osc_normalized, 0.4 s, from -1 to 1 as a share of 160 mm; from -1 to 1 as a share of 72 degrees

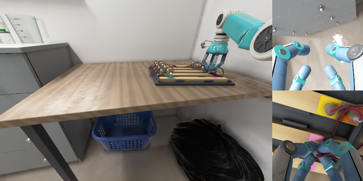R 565 -535 60, 0 0 -100, -69 -73 0, 7, tips 0 -11 122, 9 0 122, 0 10 122, -12 0 122. L 461 458 213, 51 24 -83, 37 -93 -4, 35, tips 0 25 123, 24 0 123, 0 -24 123, -23 0 123. Base. Head -14 29. Camera 166 -23 204, 85 -22 -48, -25 -97 0

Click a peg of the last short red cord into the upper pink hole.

[-0.001, -0.006, 0.000, 0.001, 0.000, -0.214, 1.00, 0.000, 0.008, -0.004, -0.012, 0.000, -0.009, 0.000, -0.009, -0.009, 0.009, 0.000, -0.006, 0.000, 0.000, 0.000, 0.000, 0.000, 0.000, 0.44, 0.000, 0.000, 0.000, 0.000, 0.000, 0.000, 0.000, 0.000, 0.000, 0.000, 0.000, 0.000, 0.000, 0.000, 0.000, 0.000, 0.000]
